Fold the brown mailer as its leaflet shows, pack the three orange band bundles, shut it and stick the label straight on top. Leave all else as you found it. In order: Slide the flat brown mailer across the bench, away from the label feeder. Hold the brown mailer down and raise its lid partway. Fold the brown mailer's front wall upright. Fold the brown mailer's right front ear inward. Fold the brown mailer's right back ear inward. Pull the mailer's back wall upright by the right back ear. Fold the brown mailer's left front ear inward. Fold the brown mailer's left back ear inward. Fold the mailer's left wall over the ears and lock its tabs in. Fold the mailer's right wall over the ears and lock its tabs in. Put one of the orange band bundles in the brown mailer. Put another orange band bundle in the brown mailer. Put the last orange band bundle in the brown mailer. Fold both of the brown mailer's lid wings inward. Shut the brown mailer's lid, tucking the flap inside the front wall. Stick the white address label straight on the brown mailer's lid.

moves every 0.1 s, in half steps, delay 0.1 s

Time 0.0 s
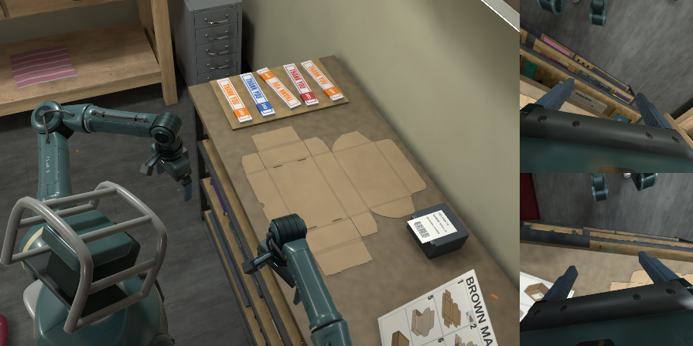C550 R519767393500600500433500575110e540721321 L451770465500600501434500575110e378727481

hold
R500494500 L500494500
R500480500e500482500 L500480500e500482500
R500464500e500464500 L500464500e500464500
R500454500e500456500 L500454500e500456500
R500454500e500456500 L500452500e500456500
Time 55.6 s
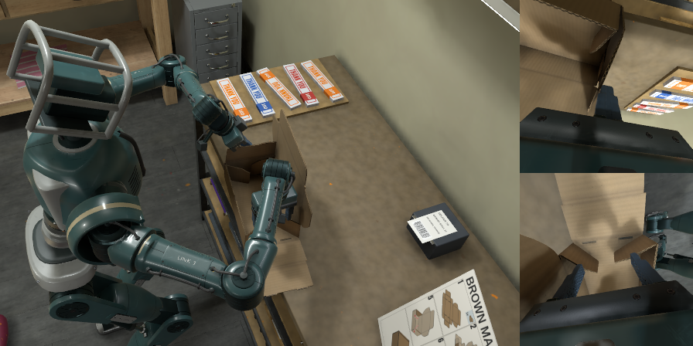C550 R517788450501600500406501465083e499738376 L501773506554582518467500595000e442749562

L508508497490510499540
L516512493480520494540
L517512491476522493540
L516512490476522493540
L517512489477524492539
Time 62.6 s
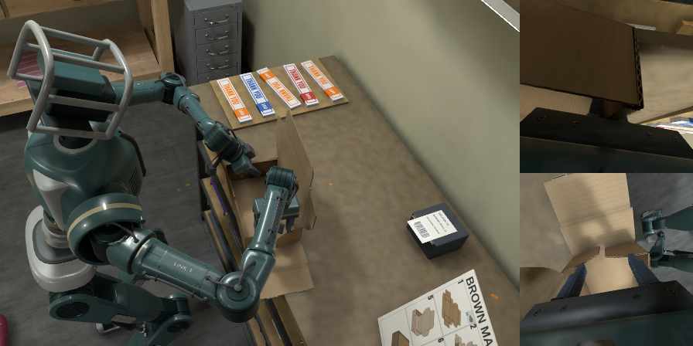C550 R517785441497600499403497477075e496737370 L508798503555582514475501597010e439765559

R501488501
hold
hold
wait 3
R501504501
hold
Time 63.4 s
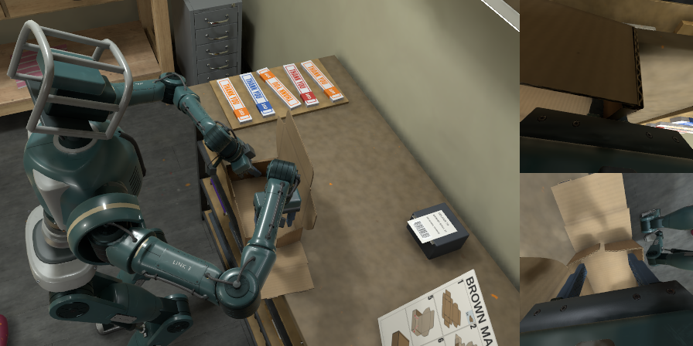C550 R517780441497600499403497477075e496735370 L508798503555582514475501597010e439764559

hold
R501502499
hold
R504502496503500500460
R525506474513500499460
R544514450524502496460
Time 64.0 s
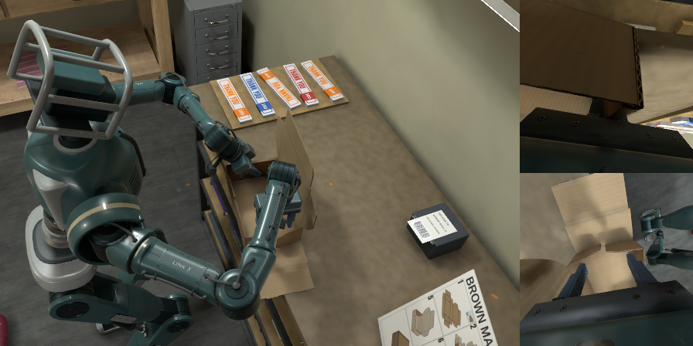C550 R518781440497600501403498476067e496735370 L508798503555582514475501597010e439764559

R528522432530504496460
R502528424530504496460
R488530421528504497460
R483532421528502497465
R483532421528502497500
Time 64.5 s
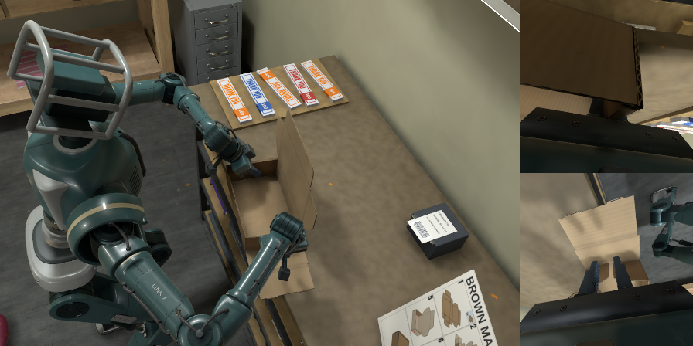C550 R521787421501596527402506480022e479740347 L508798503555582514475501597010e439764559

R483532421528504497500
R483532421528504497500
R484532419527504496500
R484532419527502496500
R484530425525502497500
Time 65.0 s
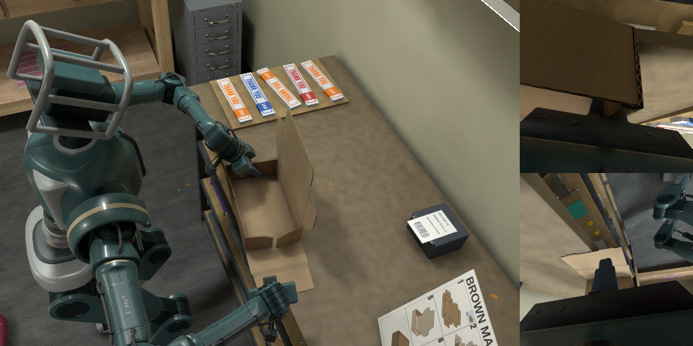C550 R516796399505585552402514486000e453736331 L508798503555582514475501597010e439764559

R491520452516502498500
hold
hold
R501500501500500500500
R500500500
hold
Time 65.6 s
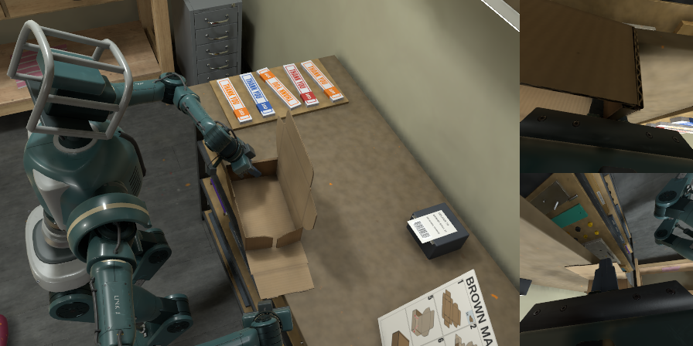C550 R514799391506579560402516489000e445733329 L508798503555582514475501597010e439764559

hold
hold
R497536523 L500506503503498500495
R495570545500498500500 L500506503503498500495
R493574561 L501506501500500500495
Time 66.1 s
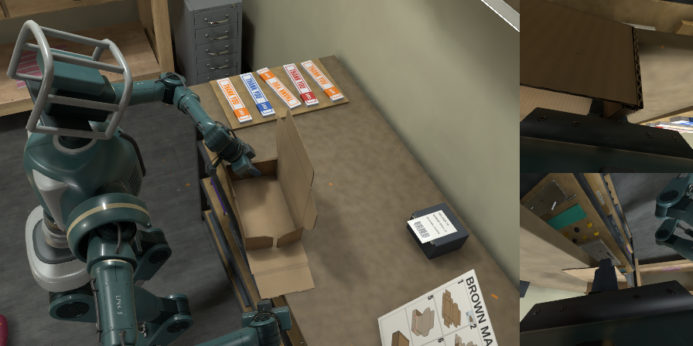C550 R513805394506579560402516489000e446734329 L508798503555582514475500597010e439764559

R493554561
R497506540494506497500
R503458514490512496500 L501506504503498500500
R511438506490522499500 L500506503
R517444511492532503500
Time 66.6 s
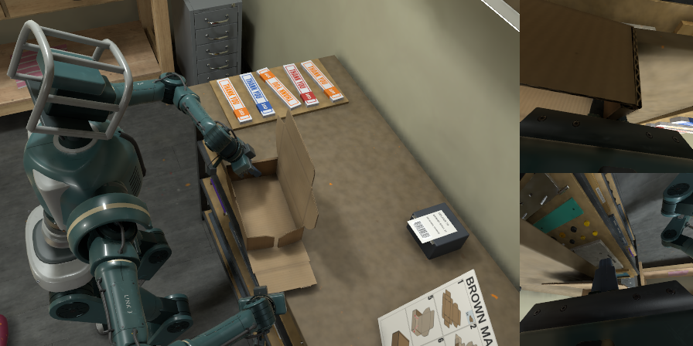C550 R513807404511582556402518493000e451736330 L508798503555582514475501597009e439764559

R520452517494536506500
R521456518497536509500
R517460520499536510500
R513462521499538507500
R510462524500538506500
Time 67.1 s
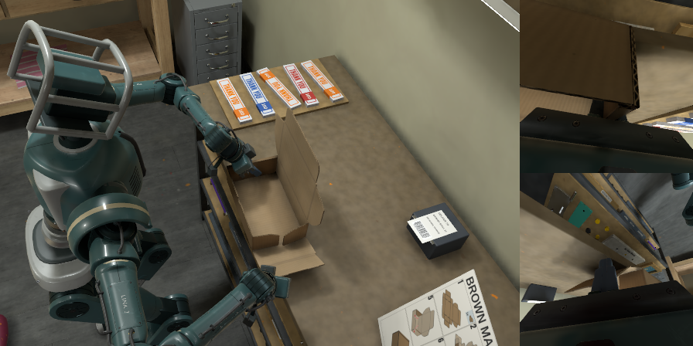C550 R518795408523586546404513526000e452735331 L509798504555582516471501596009e439765559

R510462527503538506500
R509466528503538506500
R509468531503538506500
R507470535504538504500
R506472537506538503500
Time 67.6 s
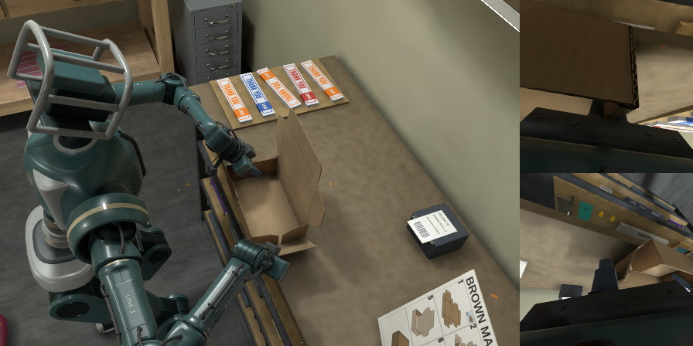C550 R520785416535586536419509558000e457737333 L509798503555582515473500596009e439764559

R504474538507538501500
R504476538509538503500e545502525 Le499500501
R504478538509538503500
R503478540507536501500
R502484544508536500500
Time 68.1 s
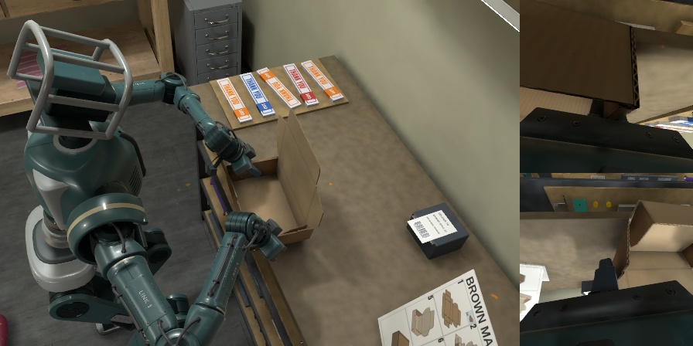C550 R521778426546585527445503583000e469738339 L508798503555582515474500596009e439764559

R505488547507538499500
R505494552506538497500
R505496552503534497500
R502498533501520499500
R500500511501508499500
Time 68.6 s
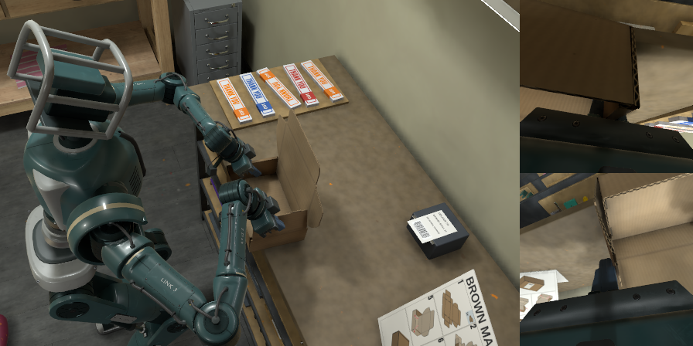C550 R522775439555582514475500597000e486740355 L508798503555582515474500596009e439764559

hold
hold
R504508507510490504540
R507512513520482506540
R509510514523480506540
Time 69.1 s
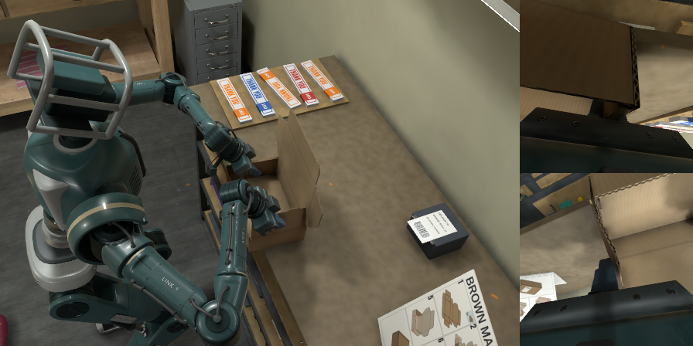C550 R523776440553582520472495596003e487741356 L508798503555582515474500597009e439764559

R507508516524480507540
R507508518525478506539
R504508518527480504500
R499514516525482506500
R493522513524482507500
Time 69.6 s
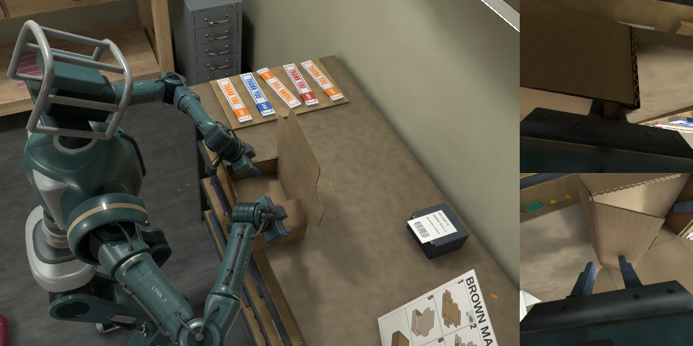C550 R524779444543577547456472585048e478743347 L508798503555582515473500596009e439764559

R490526510524482507500
R490528507520484506495
R496532507503496500500
R501534510483510497488
R509534511475518494500e540510534
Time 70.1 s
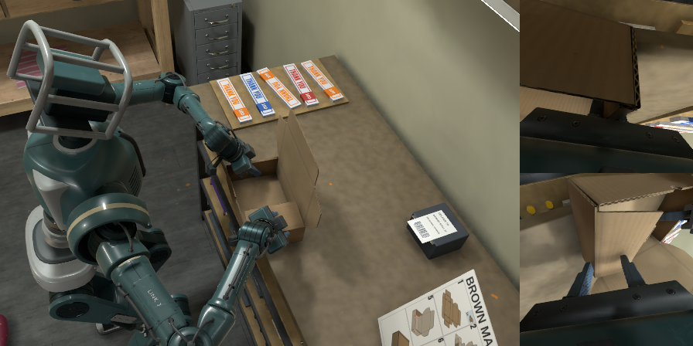C550 R522785446535571561449460576046e473744343 L508798503555582514475500597009e439764559

R510536510473520493500e544508541
R513538510472520495500e548514551
R513538507472520495492 L501506499
R514538506475520494500
R511544508475518497500
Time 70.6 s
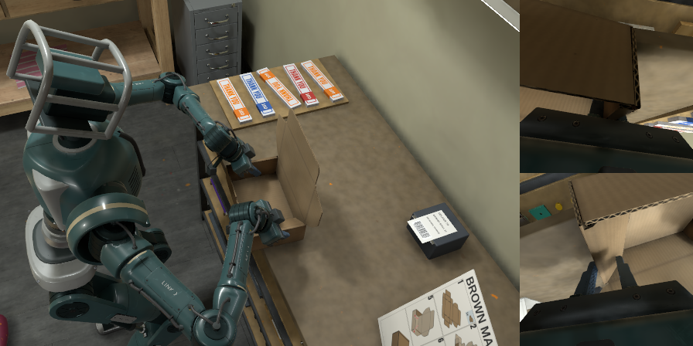C550 R525792447550580533463485592034e484747353 L508798504555582515473500596009e439764559

R511546506473518496500
R510542501475518494493
R508528500486512497500
R501516501497504500490
R501512499501500501490
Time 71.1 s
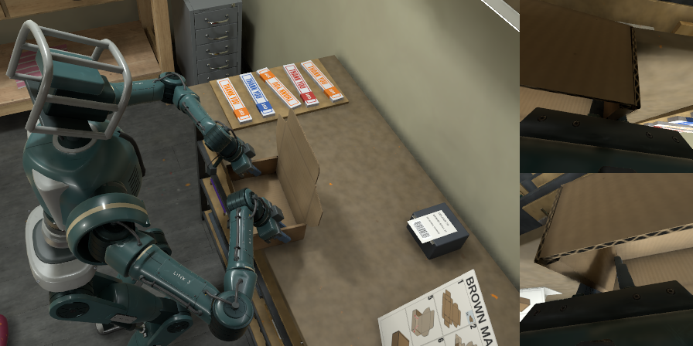C550 R527798447557582511476504597029e492751365 L508798504555582515473500596009e439764559

R503508497503498503490
R504506496503496503490
R503504494504496504490
R503504494499500501490
R503506497490504499491
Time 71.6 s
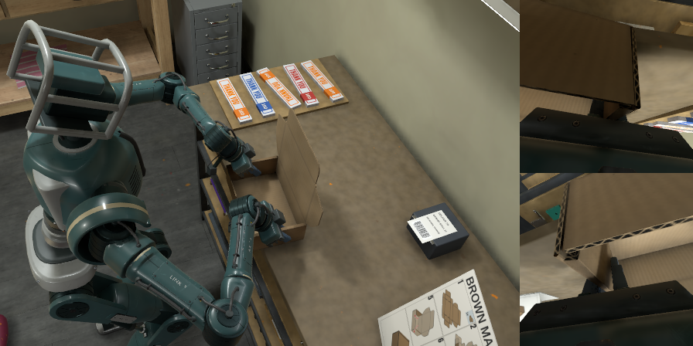C550 R527798446554582519472496596017e489750361 L508798504555582515473500596009e439764559

R503510497486506497492
R501512499489506497493
R501514499490506499494
R500514503493506499495
R500514503494506500495
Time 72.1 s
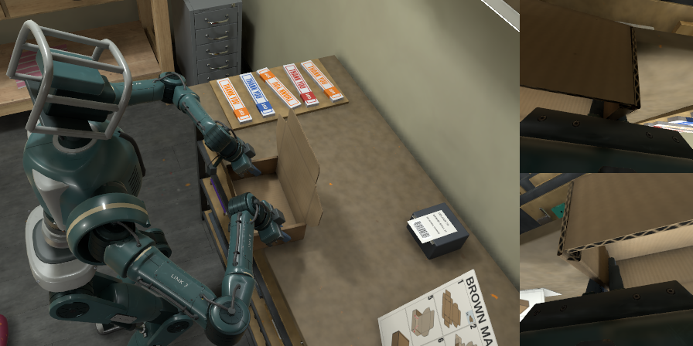C550 R528798445556582514474502597009e490750362 L508798504555582515473500596009e439764559

R500514503494506500495
R500516503493506499509
R500524500
R501532499
R501538499496504501509
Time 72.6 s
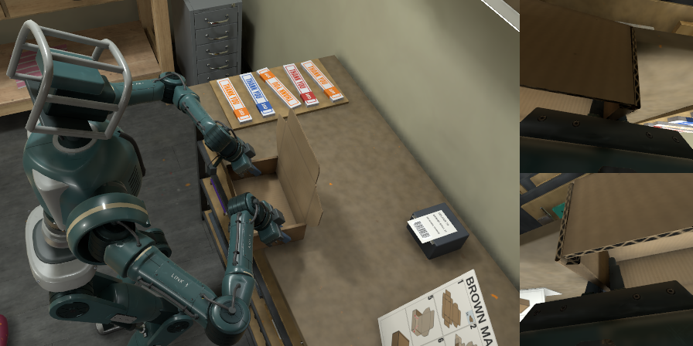C550 R528798445557581513474503597011e491751363 L508798504555582515473500596009e439764559

R500544497
R503542497
R504546496
R506546497
R506546497497504494500
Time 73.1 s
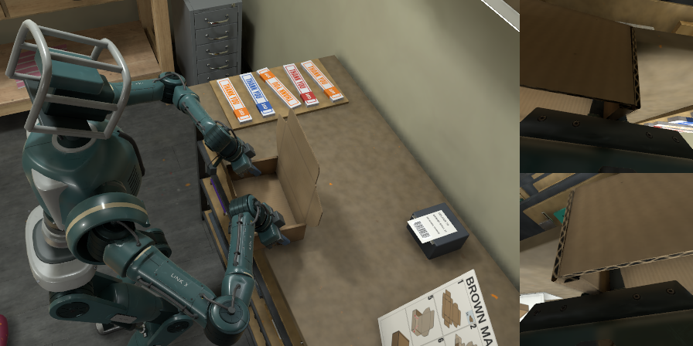C550 R527801445554583512474503597011e490751363 L508798504555582515473500596009e439764559

hold
hold
R504520499499502496490 L503500497500502500500
R504500504500500500500 L503496503500500500500
R513492527500498497500e516494524 L507492524500498500500
R522488552499498496500 L509490548500496500500
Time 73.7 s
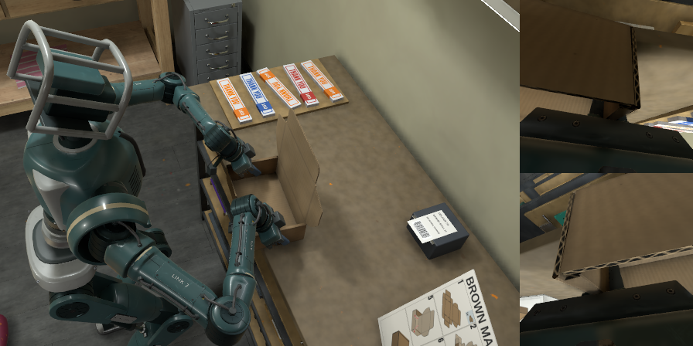C550 R527802445551585513474501597009e490752363 L508798504555582515473501596009e439764559

R526492571499496496500 L510492566500494500500
R532496579499494496500 L512498573500494500500
R532498585497494497500 L512500579500492503500e470484533
R530500583497494497500 L510500578500494503500e473482530
R527506572500496497500 L510506569501494501500
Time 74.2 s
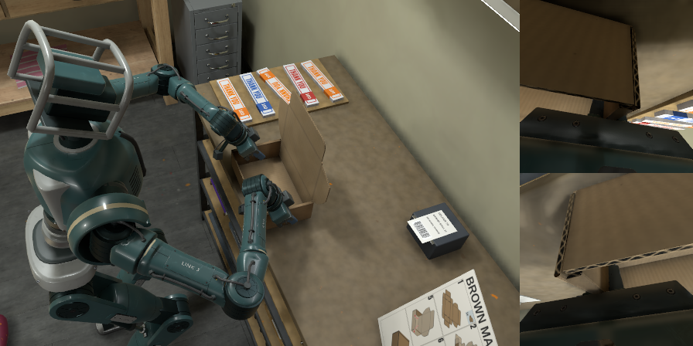C550 R534800464551585515468502595009e499752380 L512797522555582518468501595009e431762568

R522512558500498497500 L507512555501496501500
R513510532 L503510531
L499504510
R504500499499502496500 L499504501501500501500
hold
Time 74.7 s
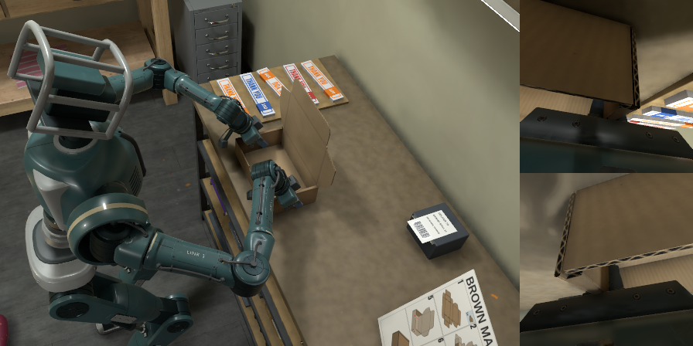C550 R538802477550585518465501594009e501754392 L514798534554582520464501593009e427761571

hold
R503502497499502496520 L499504499501500501520
hold
hold
hold
L500504500500500500500
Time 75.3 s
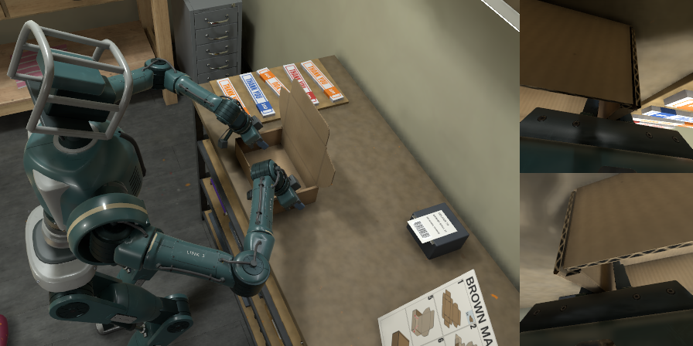C550 R538801477551584517465502594028e501754392 L514798534554582520464500593027e427761571

hold
R499498501 L500496500
R497466500e504478501 L500462500
R494426500500500500526e507458499 L499424499500502500540
R491404497 L496410499501506504540
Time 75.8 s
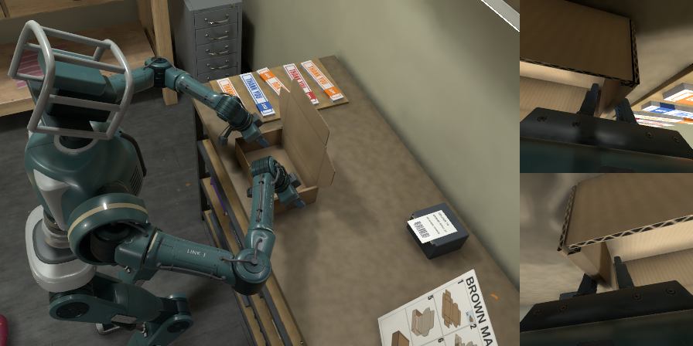C550 R538796476552584517466503594029e501752392 L514793533554582520465500594029e428759571

R487408493499496501500 L494418500506512508539
R473434476490482501500 L492438514511528517500
R457460458480464503500 L483458531516542527500
R452478452476452504500 L476476547517548531500
R452486449475446506500 L473486552514550531500
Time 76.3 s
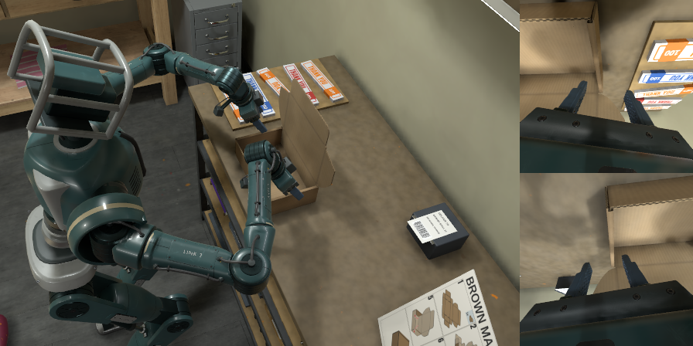C550 R531777470547586518449511585055e502742387 L510775538545588516490487599070e429748573

R454488447477444506500 L471492555513552530500
R456490445477444506500 L471494555511554528500
R457490444479442504500e478484442 L471496555509554528500
R461490442482442504500e474484441 L472498557507554527500
R463492441483440506500 L471498555506556525500
